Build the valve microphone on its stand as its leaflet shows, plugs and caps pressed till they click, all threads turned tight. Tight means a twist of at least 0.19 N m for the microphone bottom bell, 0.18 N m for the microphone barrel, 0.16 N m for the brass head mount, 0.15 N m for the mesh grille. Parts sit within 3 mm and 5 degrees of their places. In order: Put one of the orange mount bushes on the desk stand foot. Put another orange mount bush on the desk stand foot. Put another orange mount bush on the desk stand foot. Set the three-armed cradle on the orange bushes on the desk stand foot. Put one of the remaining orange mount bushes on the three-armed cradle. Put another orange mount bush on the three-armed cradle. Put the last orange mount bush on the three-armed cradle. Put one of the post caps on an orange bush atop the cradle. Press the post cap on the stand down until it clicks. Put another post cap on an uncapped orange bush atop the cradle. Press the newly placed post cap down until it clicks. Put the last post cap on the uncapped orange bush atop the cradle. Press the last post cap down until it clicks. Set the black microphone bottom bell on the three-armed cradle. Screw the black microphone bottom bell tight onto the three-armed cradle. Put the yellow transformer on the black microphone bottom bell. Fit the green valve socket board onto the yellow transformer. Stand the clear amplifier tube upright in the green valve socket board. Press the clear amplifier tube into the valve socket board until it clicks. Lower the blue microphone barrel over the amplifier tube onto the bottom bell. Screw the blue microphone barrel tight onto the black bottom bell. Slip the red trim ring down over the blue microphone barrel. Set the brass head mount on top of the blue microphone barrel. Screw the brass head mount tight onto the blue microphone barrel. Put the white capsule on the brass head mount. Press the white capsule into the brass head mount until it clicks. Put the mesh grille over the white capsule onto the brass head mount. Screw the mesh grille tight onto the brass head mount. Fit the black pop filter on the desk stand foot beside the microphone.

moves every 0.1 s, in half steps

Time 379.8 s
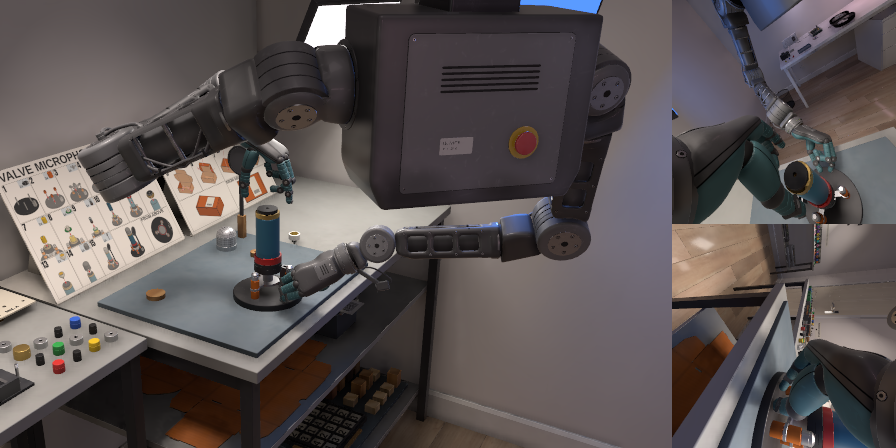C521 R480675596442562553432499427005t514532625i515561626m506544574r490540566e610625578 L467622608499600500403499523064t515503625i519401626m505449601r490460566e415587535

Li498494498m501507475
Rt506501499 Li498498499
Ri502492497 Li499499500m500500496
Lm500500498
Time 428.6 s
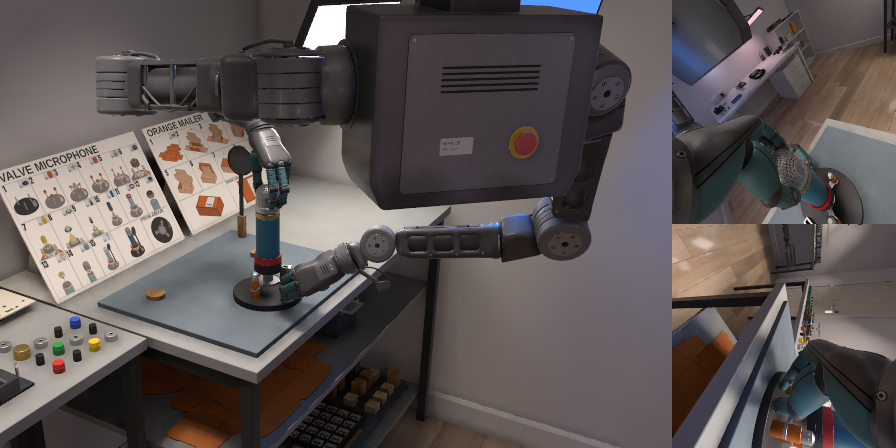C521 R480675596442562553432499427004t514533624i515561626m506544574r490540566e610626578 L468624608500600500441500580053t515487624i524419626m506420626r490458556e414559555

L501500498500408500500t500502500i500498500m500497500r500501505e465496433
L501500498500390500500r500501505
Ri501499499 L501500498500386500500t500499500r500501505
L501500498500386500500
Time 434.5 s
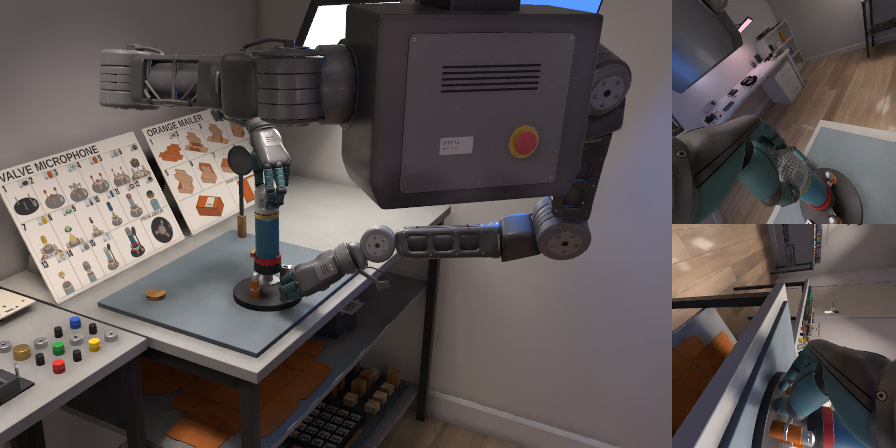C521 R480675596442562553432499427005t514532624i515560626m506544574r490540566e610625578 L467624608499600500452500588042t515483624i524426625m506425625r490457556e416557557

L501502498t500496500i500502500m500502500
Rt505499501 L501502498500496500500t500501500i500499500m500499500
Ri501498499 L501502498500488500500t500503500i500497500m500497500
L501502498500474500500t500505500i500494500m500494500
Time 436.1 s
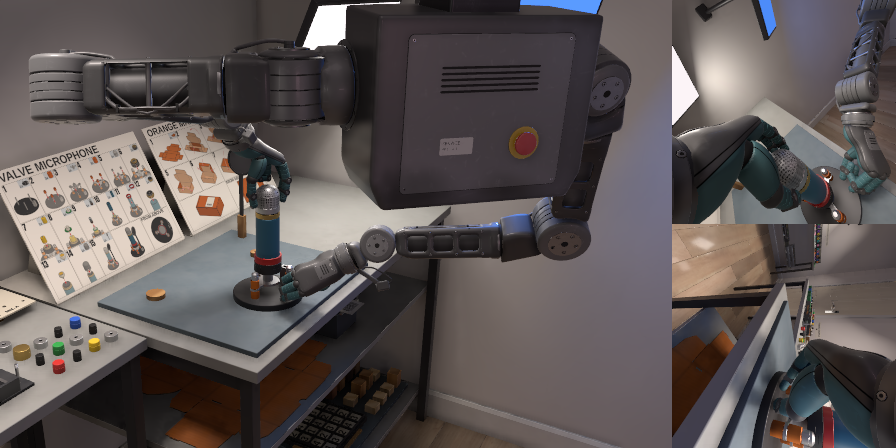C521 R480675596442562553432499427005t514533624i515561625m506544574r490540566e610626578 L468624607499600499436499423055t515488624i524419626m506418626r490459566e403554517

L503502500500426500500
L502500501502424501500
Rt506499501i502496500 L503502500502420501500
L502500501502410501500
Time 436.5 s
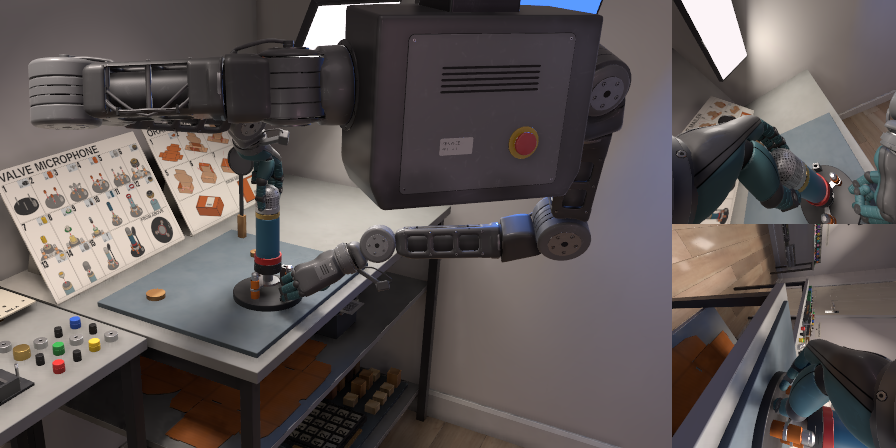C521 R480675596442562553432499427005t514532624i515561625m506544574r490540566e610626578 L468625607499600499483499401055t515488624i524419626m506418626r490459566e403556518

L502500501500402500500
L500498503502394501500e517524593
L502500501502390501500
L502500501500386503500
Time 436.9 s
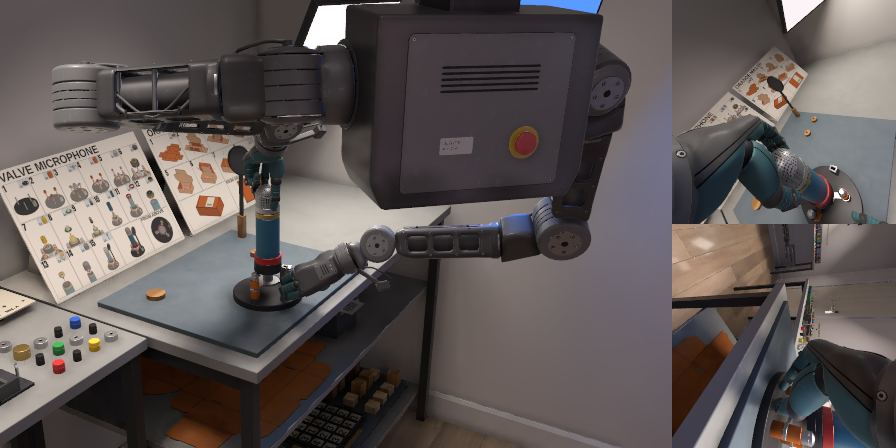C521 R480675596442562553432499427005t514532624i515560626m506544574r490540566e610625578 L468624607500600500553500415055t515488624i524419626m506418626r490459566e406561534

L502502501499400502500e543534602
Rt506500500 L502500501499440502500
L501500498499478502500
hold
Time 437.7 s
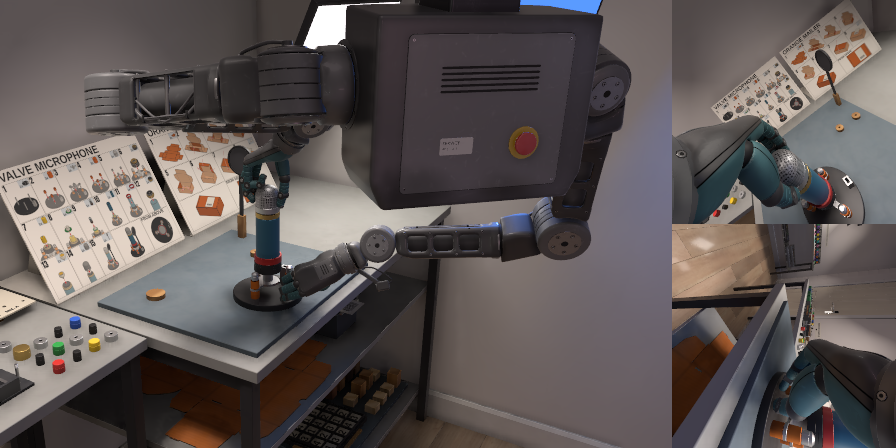C521 R480675596442562553432499427005t514532624i515560626m506544574r490540566e610625579 L468624608500600500585500448047t515484625i524423626m506423626r490459566e412566548

Lt500496500i500506500m500505500
Ri501498499 Lt500501500i500501500m500505500
Lt500498500i499502500m500501500
Rt506501501 Lt501491499i499504499m500503499r500500499
Ri502497499 Lt502483498i499508499m500506498r500500497
L501502498500512500500t502482496i499509498m500508497
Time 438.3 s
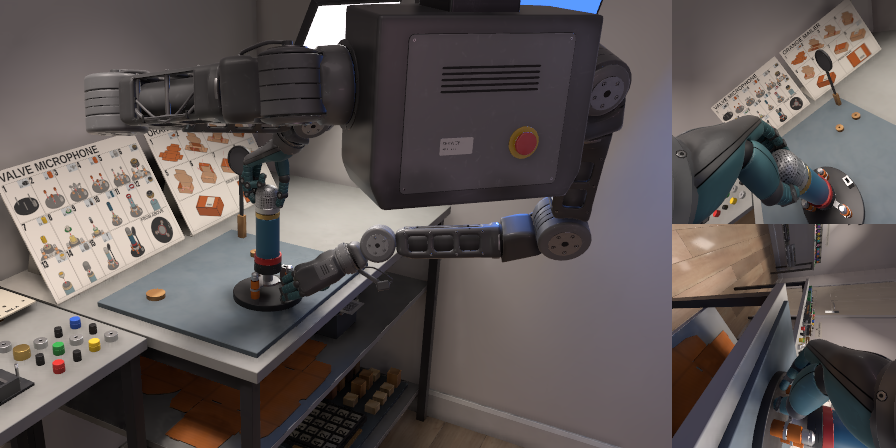C521 R480675596443562553431499427004t514534625i515562625m506544574r490540566e611626578 L468624608500600500585500447043t515482625i524425626m506425626r490459564e412566548

L501502498498550499500t501481496i499511498m500510497r500500497
Ri502495499 L501502498498586499500r500500497
Rt507498500 L500502497500606497500e461460393
L502502497501610498500r500500497
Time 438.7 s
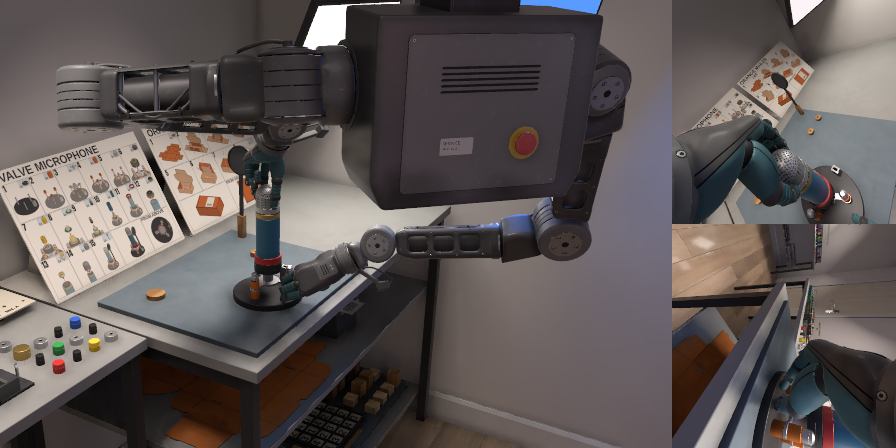C521 R480675596443562553431499427004t514534624i515562625m506544574r490540566e611626578 L467624608500600499541500409042t515482624i524425625m506426625r490459560e406561534

Rt506498500i502495499 L502502497500608497500
Ri502495499 L502502497500602497500r500499497
L500502497500592497500e494476447
L500502497500582497500
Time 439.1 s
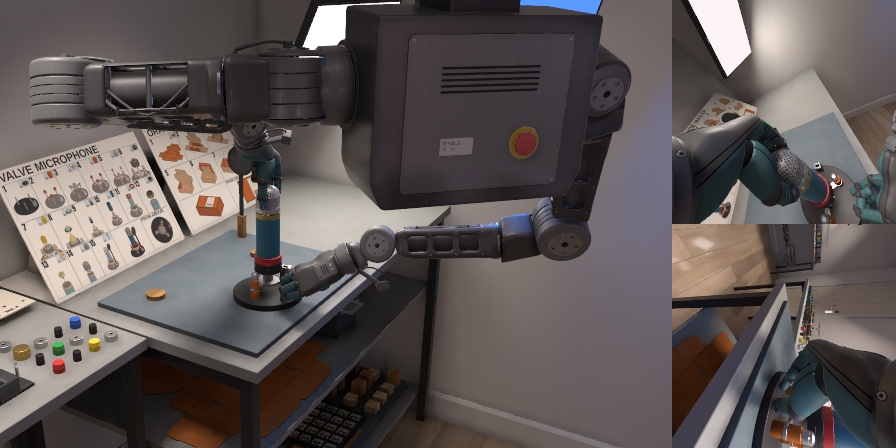C521 R480675596442562553432499427005t514533624i515561625m506544574r490540566e610626578 L468624607499600500474499404042t515482624i524425625m506426625r490458557e403556518

L501502498500576497500m500509498r500499499
L501502498500574497500
L498502499498572499500
Ri502495500 L500502500500574500500
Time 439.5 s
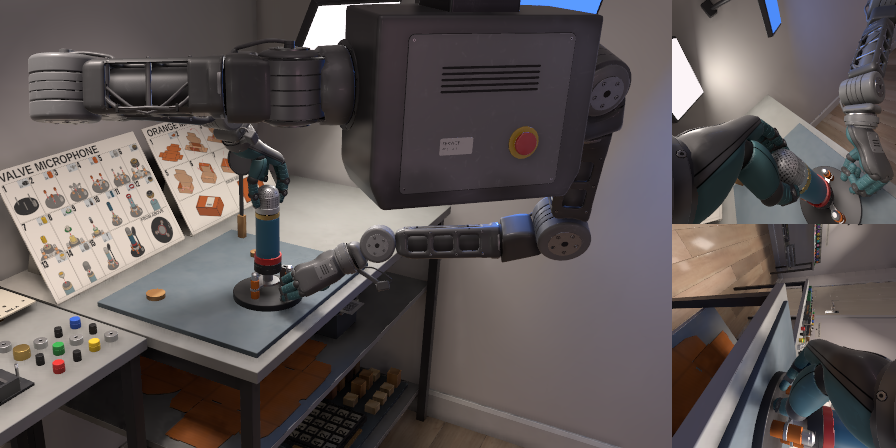C521 R480675596442562553432499427005t514533624i515561625m506544574r490540566e610626578 L467624607500600500430499429042t515482624i524425625m506425625r490458556e403554518

L501502498500578500500
L501502498498580499500e503500547
L501502498498586499500
L501502498500598500500
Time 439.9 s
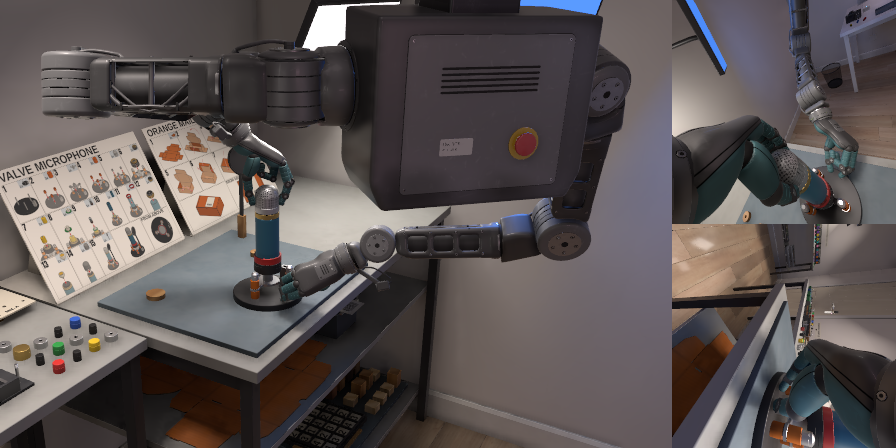C521 R480675596442562553432498427005t514532624i516560626m506544574r490540566e611626579 L467624608500600500402500479042t515482624i524425625m506425625r490458556e404554527

L501504498500606500500
Rt507501500i502497499 L501504498500610500500e528508594
L501502498498610499500
L500502497500610500500e540500592
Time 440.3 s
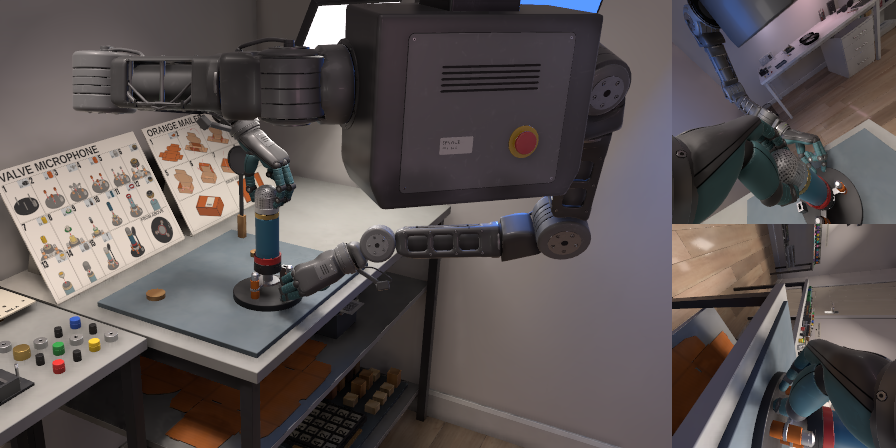C521 R480675596442562553432499427005t514532624i516560626m506544574r490540566e610625579 L467624608500600500415500553042t515482624i524425625m506425625r490458556e409556545

L500504497500610500500
L500502497499610502500e545484581
L501502498499586502500
L501502498499544502500
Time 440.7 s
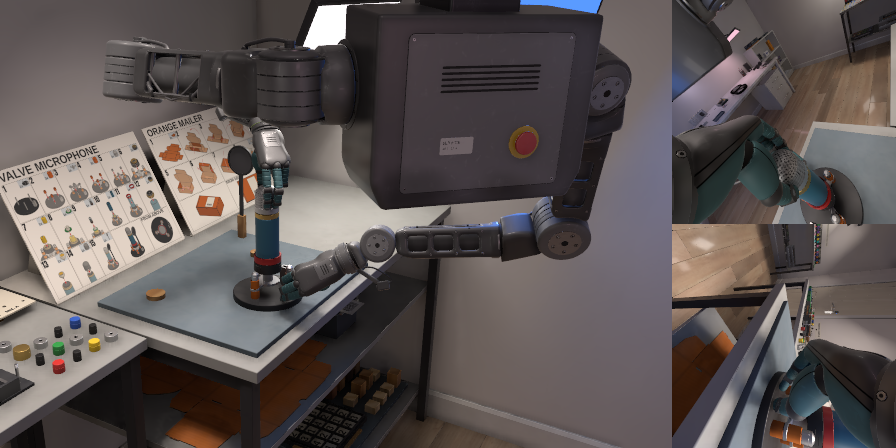C521 R480675596442562553432499427005t514533624i515561626m506544574r490540566e610625579 L467625608500600500466500594042t514482624i524425625m506426625r490458556e417554560

hold
Ri502497499
L500502497500500500500
Rt507501501
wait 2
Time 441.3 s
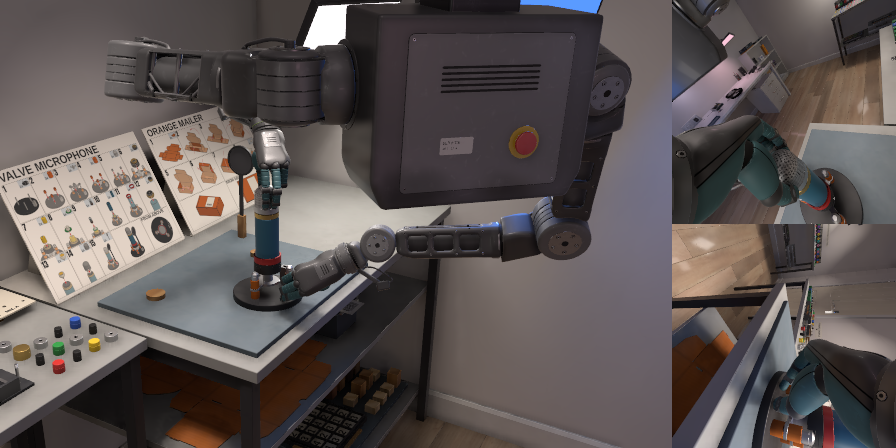C521 R480675596443562553432499427004t514534625i515562626m506544574r490540566e610625578 L467625607500600500468500595042t514482624i524425625m506426625r490458556e417554561

Lt500491499i499505499m500505499
Ri502495499 L501502498500496500500t500501500i500501500m500501500
L501502498500490500500t500502500i500498500m500498500
Rt507499500 L501502498500476500500t500503500i500495500m500495500
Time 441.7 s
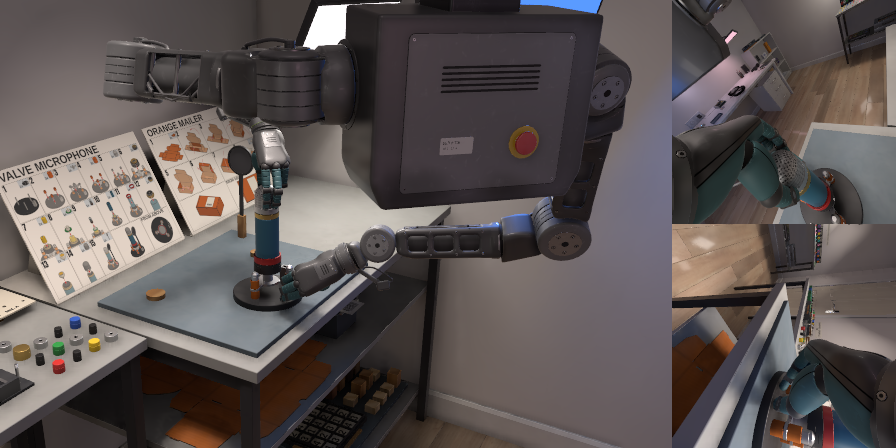C521 R480675596443562553431499427004t514534625i515562626m506544574r490540566e610626578 L467625607500600500463500593046t514485624i524424625m506424625r490458556e417555560

Rt506499500 L501502498500444500500t501504500i500493500m500493500r500501502e479500468
L502502497500412500500i500495500r500501505
Rt506499500i501495499 L502500497500392500500t501501500i500498500r500502506
L502500497500388500500r500501506e459496414
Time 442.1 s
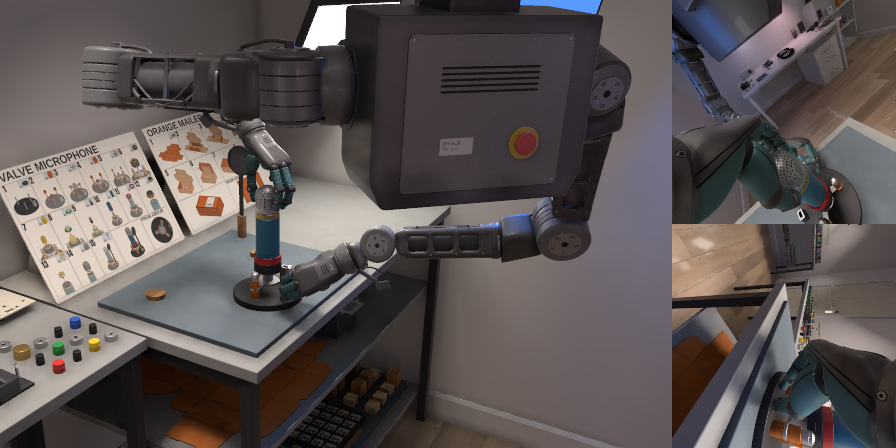C521 R480675596442562553432499427005t514533624i515561625m506544574r490540566e611626578 L468625607499600500416500554055t515488624i524418625m506418625r490459562e411555550

Ri502495499 L501498498502388501500m500501500r500501504
Rt506500500 L503500500502390501500r500500503
L504500498501390498500
L504500498501394498500e481490413
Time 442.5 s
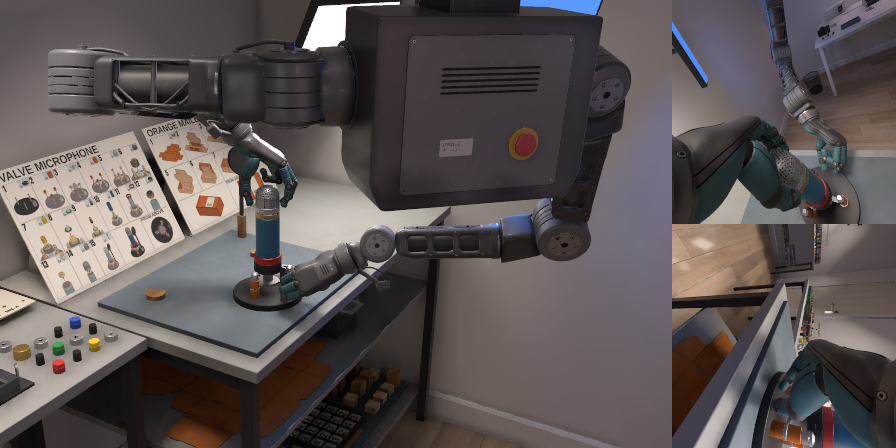C521 R480675596442562553432499427005t514532624i515561625m506544574r490540566e611626578 L468625607499600499402499480054t515488624i524418625m506419625r490460566e404554531

L504500498501406498500
L506500499502418501500
L504500498500424500500
L503500500500426500500
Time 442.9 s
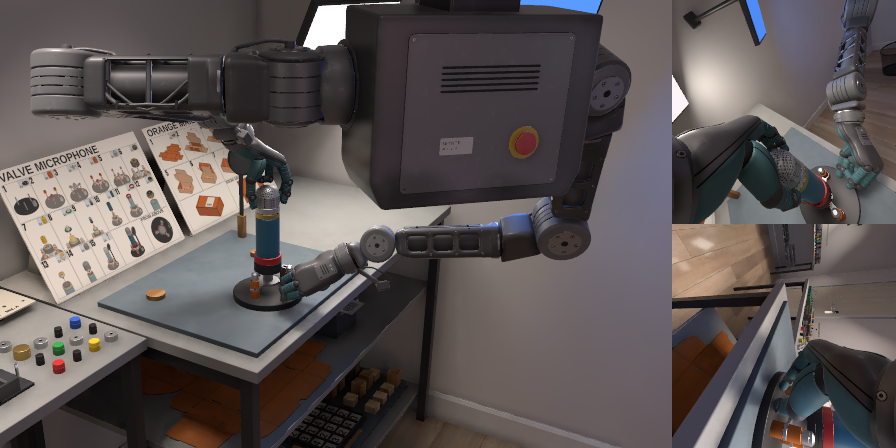C521 R480675596442562553432499427005t514532624i515561625m506544574r490540566e610625579 L468625607499600499429499429054t515488624i524418625m506419625r490460566e403553520

L503500500500430500500
Rt506501500 L503500500500430500500
L503500500500426500500
L502502501502422501500
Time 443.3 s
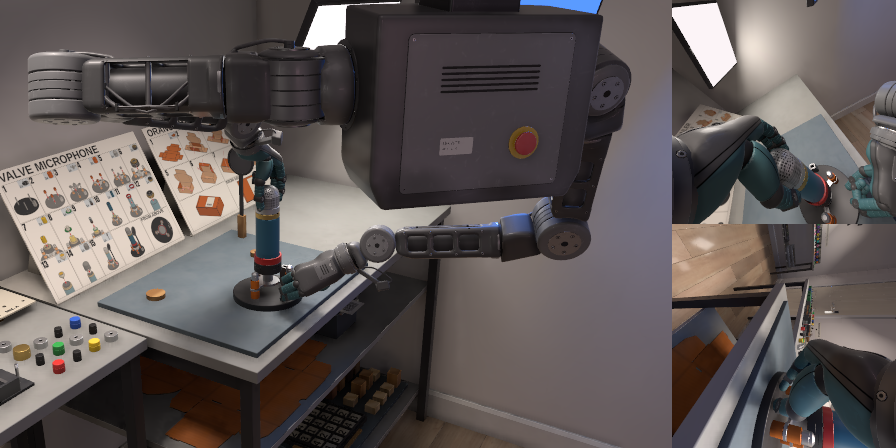C521 R480675596442562553432499427005t514532624i515561625m506544574r490540566e610625579 L468625607500600499473499404054t515488624i524418625m506419625r490460566e403554517

L503500502502416501500
L500500503502406501500e509514566
L500500503502394501500
L500498503502388501500
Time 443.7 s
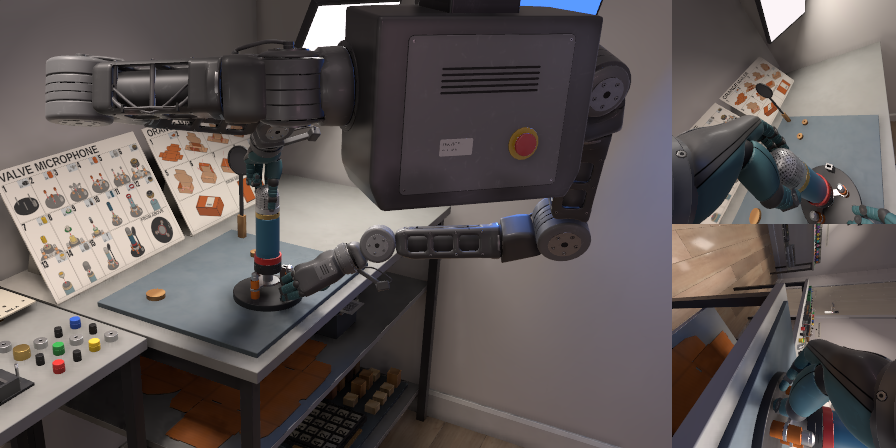C521 R480675596442562553432499427005t514532624i515561625m506544574r490540566e610626578 L468625607500600500539500408054t515488624i524418625m506419625r490460566e404557529

Rt507502500 L502500501500388503500
L500502500499388502500e546534611
L500502500499396502500
L501500498499432502500
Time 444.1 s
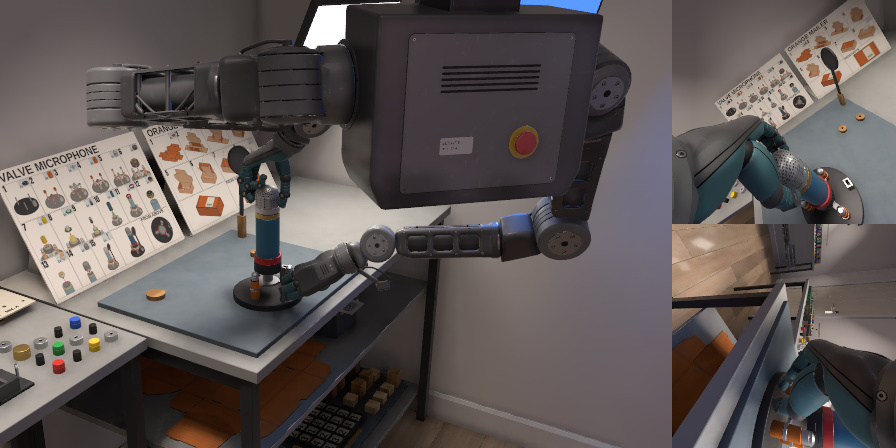C521 R480675596442562553432499427005t514533624i515561625m506544574r490540566e610625578 L468624608500600501591500459054t515488624i524418625m506419625r490460566e412564549

L502502497499472502500
L500500497499494502500
hold
hold
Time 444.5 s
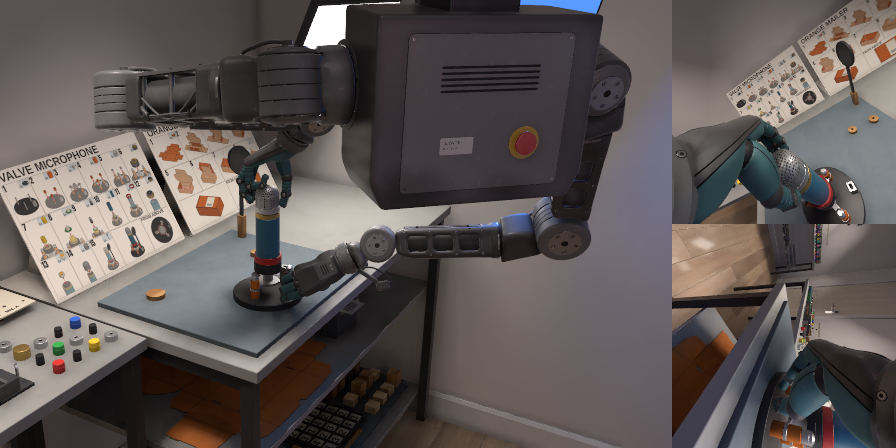C521 R480675596442562553432499427005t514533624i515561625m506544574r490540566e610625579 L468624607499600500593501464054t515488624i524418625m506419625r490460566e414565552

Lt500495500i500505500m500505500
L503502500
Lt500495500i500505500m500505500
Lt500496500i500505500m500505500
Lt500499500i500501500m500501500
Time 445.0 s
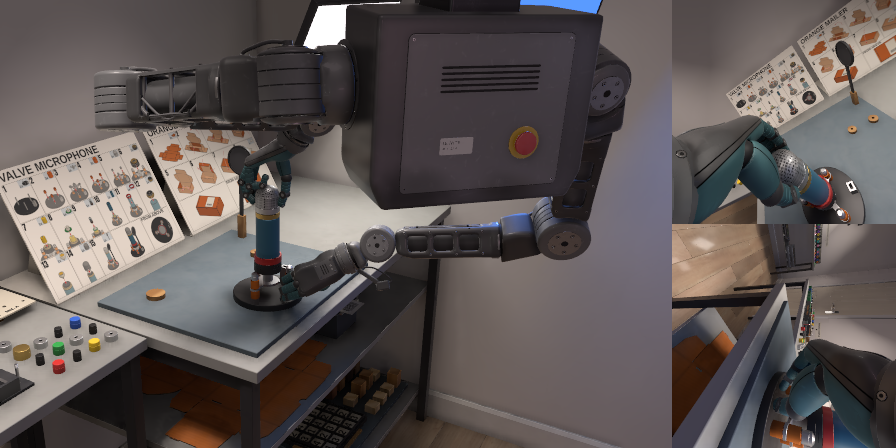C521 R480675596442562553432499427005t514533624i515561625m506544574r490540566e610625578 L468624608499600500593501464045t515484625i524424626m506424626r490460566e414565553

Lt501493499i499503499m500503499r500500499
Lt501486498i499506499m500506498r500500497
Lt501483497i499508499m500508498
L501500498498508499500i499508499m500508498r500500497
L500502500498544499500t501483497i499510499m500510498r500500497e477478466
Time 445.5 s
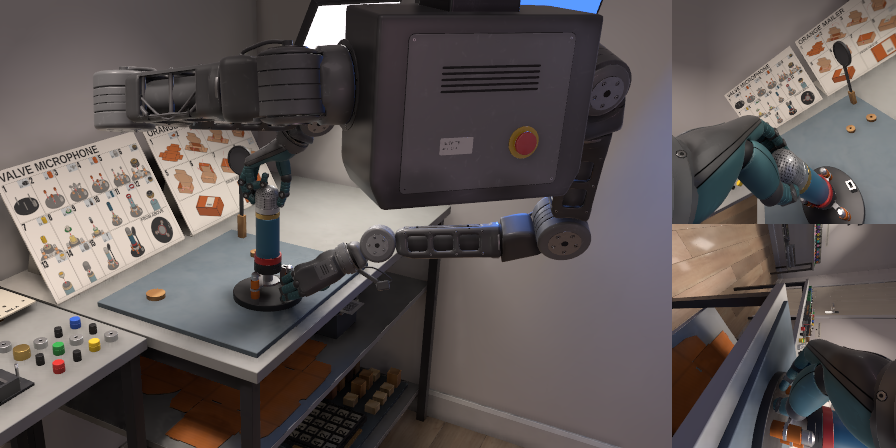C521 R480675596442562553432499427005t514533624i515561625m506544574r490540566e610625578 L468624607500600500591500460043t515482624i524424625m506425625r490460562e414565552

L500502500500584497500
L500502497500608497500r500500497
L502502497501614498500m500508498e456466383
L502502497501614498500r500499497
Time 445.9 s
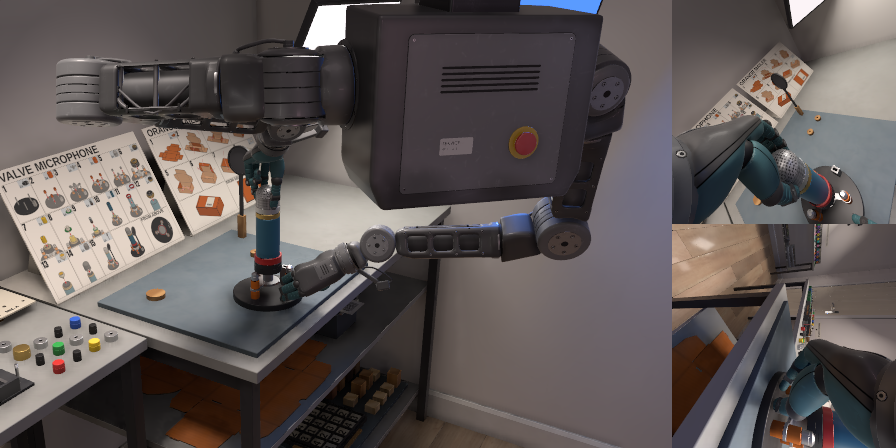C521 R480675596442562553432499427005t514533624i515561625m506544574r490540566e610626579 L468624608499600500540500408042t515482624i524425626m506426625r490460559e406559535

L502504497500610497500
L501504496498598499500e489476426
L501504496500588497500r500499499
L501504498500580497500
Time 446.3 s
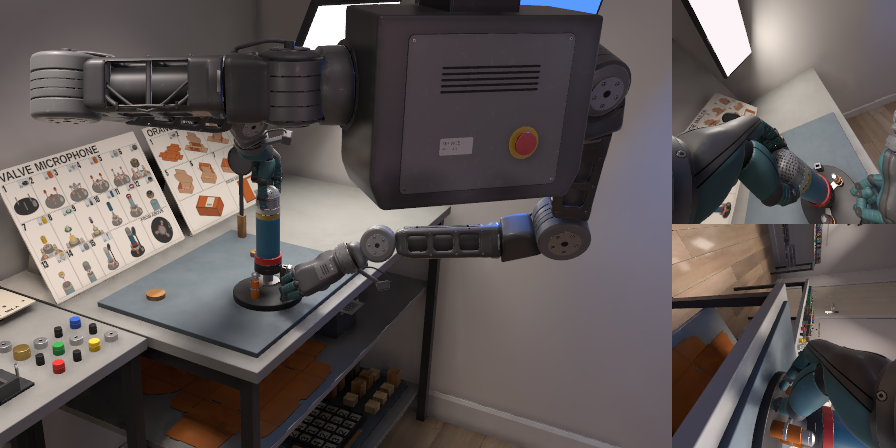C521 R480675596442562553432499427005t514533624i515561625m506544574r490540566e611626578 L468624607499600500474500403042t515482624i524425626m506425625r490458557e403554519

L501504498500576497500
L501504498498572499500r499499499
L500504497498570499500
L500504497498572499500e502494528
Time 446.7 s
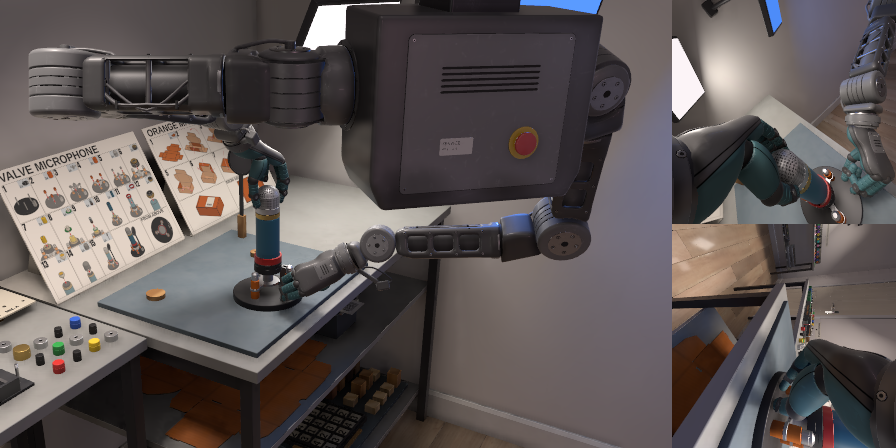C521 R480675596442562553432499427004t514533624i515561625m506544574r490540566e610626578 L468624608499600500430500428042t515482624i524425626m506425625r489457556e403552518

L500504497498576499500
L501504498498578499500
L501504498498588499500e510522559
L500504497499602502500
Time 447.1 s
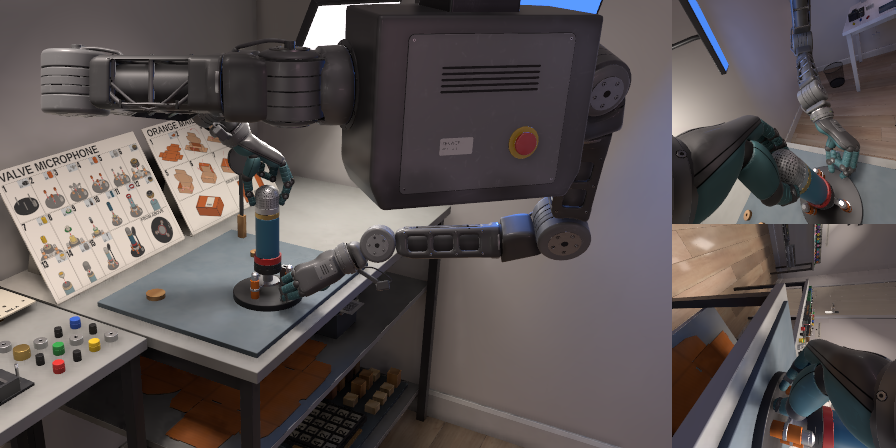C521 R480675596442562553432499427005t514533624i515561625m506544574r490540566e610626578 L467624608500600500402500478042t515482624i524425626m506425625r489457556e404553527

L501504496497614500500
L502504497497616500500
L501504498498616499500e537506600
L500504497500616500500
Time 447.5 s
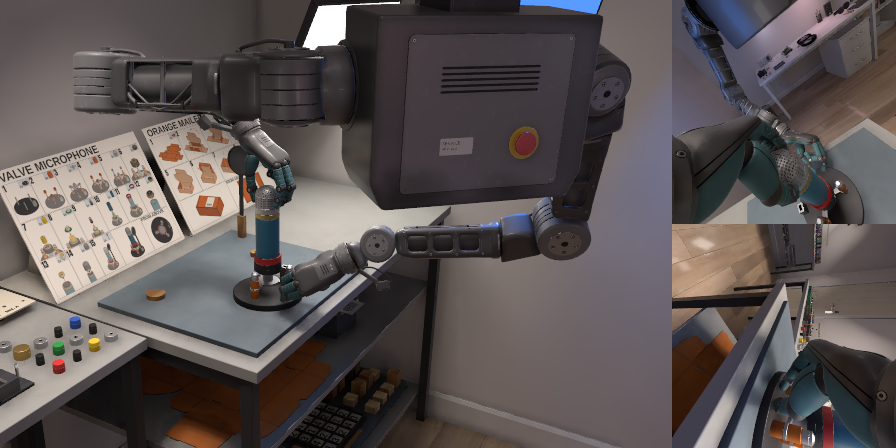C521 R480675596442562553432499427005t514533624i515561625m506544574r490540566e610626578 L468625608501600501417500555042t515482624i524425626m506425625r489457556e409557545

L500504497499616502500e545496589
L500504497499612502500e545488579
L500504497498578503500
L500504497498536503500
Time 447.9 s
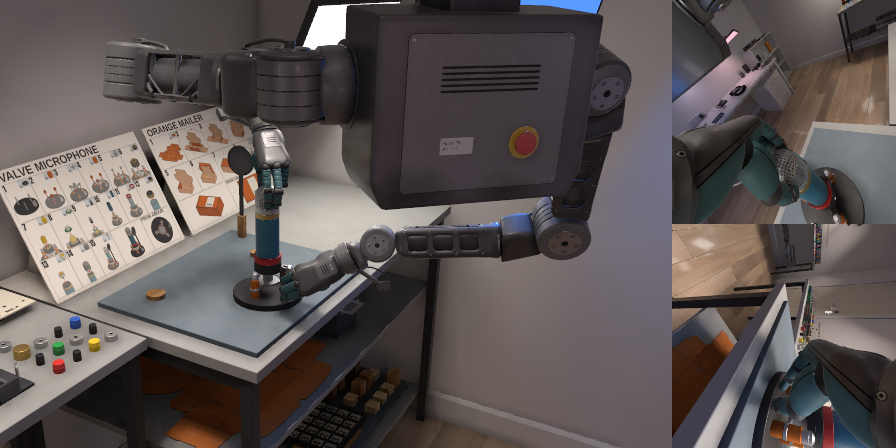C521 R480675596442562553432499427004t514533624i515561625m506544574r490540566e610625578 L468625607500600500466500594042t515482624i524425626m506425625r489457556e417555560

hold
hold
Lt501485497i500507498m500507498
L500504497502496501500t500494499i500503499m500503499
L500504497502490501500t500501500i500499500m500499500
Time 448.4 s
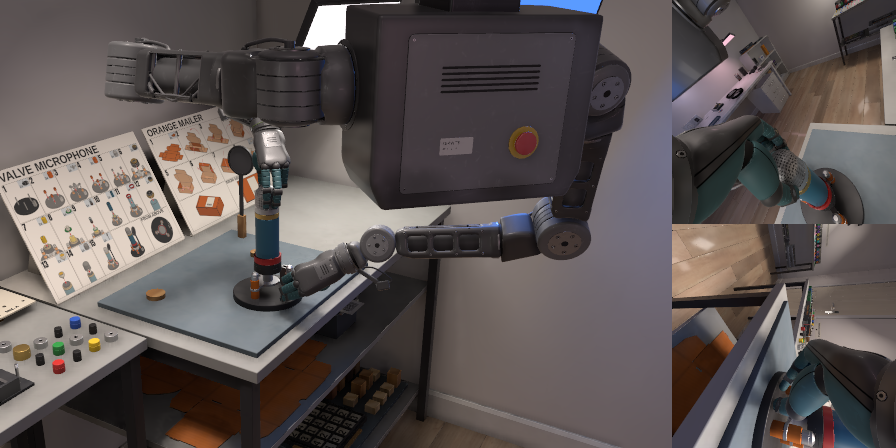C521 R480675596442562553432499427004t514533624i515561625m506544574r490540566e610625578 L468625607500600500467500594043t514483624i524425625m506425625r489457556e417555560

L500502497499476502500t500502500i500497500m500497500
L501502498499444502500t501504500i500495500m500495500
L500502497500412500500t501504500i500495500m500494500r500502504e466504444
L501502496500394500500t501503500m500496500r500501505
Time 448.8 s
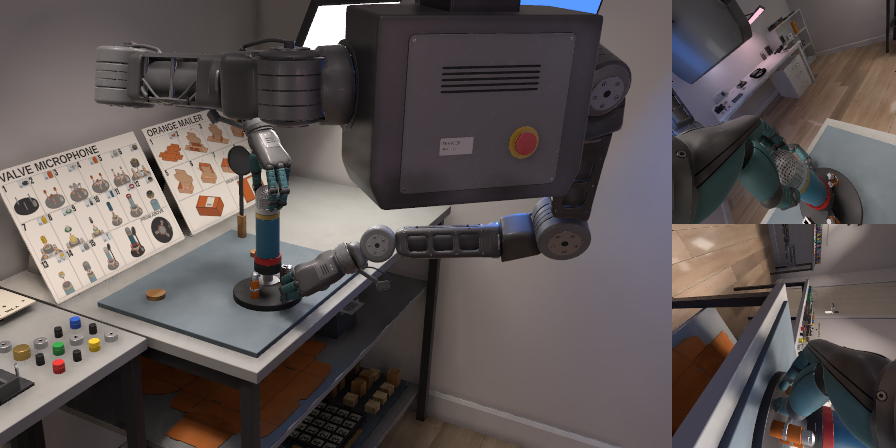C521 R480675596442562553432499427004t514533624i515561625m506544574r490540566e610626579 L467625607500600500436500577052t515487624i524420625m506420625r489458557e413556554

L502500497500390500500t500501500m500499500r501501505e459494414
L504500498500390500500r501501506
L503500500502390501500
L502502497502390501500r500501504
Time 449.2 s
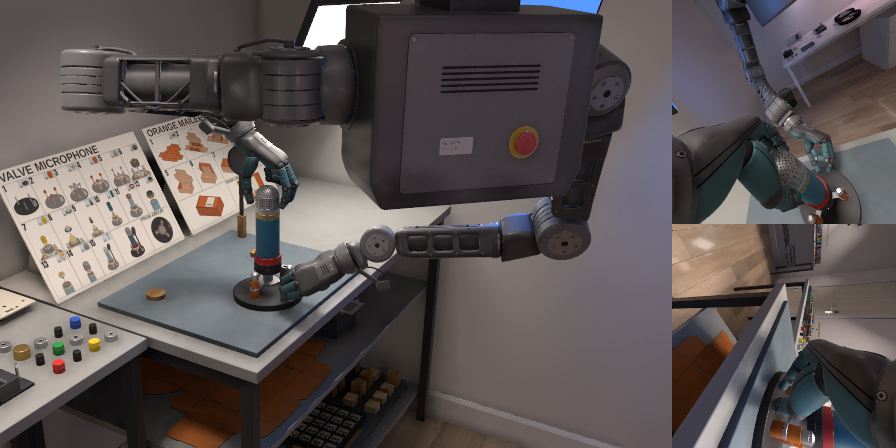C521 R480675596442562553432499427004t514533624i515561625m506544574r490540566e610625579 L468625607499600500401499510055t515488624i524419625m506419625r490459564e406555536

Rt507502500 L504500498500392500500e480484414
L504500498501404498500
L503498500503416500500
L503500500500422500500
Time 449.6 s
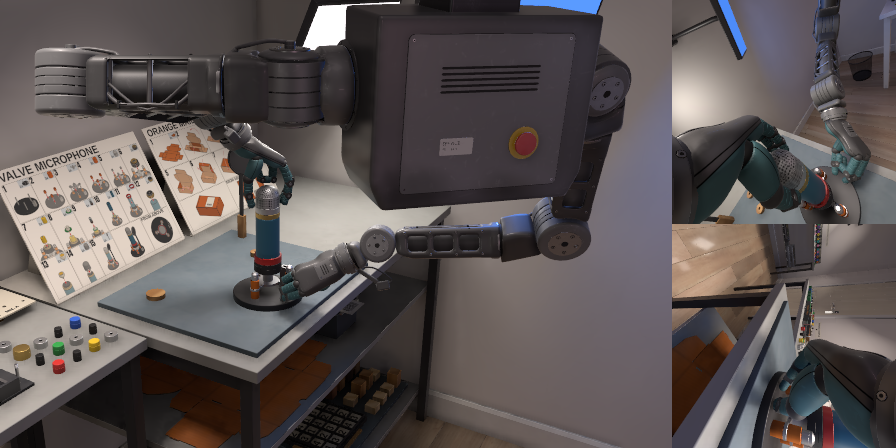C521 R480675596442562553432499427004t514533624i515561625m506544574r490540566e610626578 L468625607499600500417499445055t515488624i524419625m506419625r490460566e403553521

L503500500500426500500
L503500500500428500500
L503502500500428500500e500518486
L503502500500424500500e502530497
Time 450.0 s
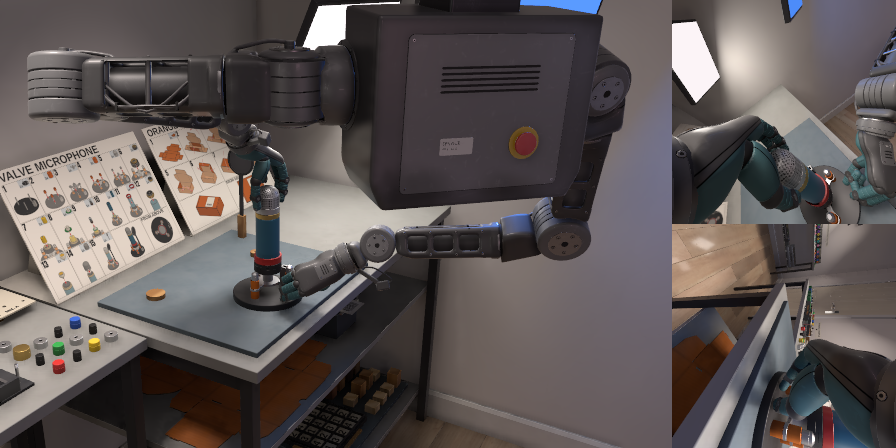C521 R480675596442562553432499427004t514533624i515561625m506544574r490540566e610626578 L468625607499600499454499411055t515488624i524419625m506419625r490460566e403554517

L502500501502420501500e504542508
L500498503502412501500
L500500503502400501500
L500500503502392501500
